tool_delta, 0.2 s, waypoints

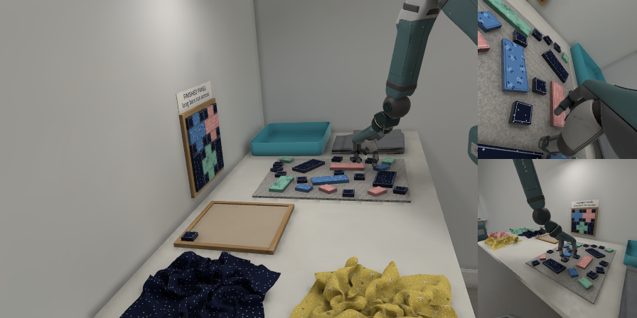R 377 463 1285, 12 98 14, -64 -3 77, 27, tips 15 18 124, 15 76 125, 6 43 74. Base. Camera 518, -3 30 95, 99 10 0

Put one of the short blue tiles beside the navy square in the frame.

R433489518505495509501t500500500i500500500m500500499 B500500499
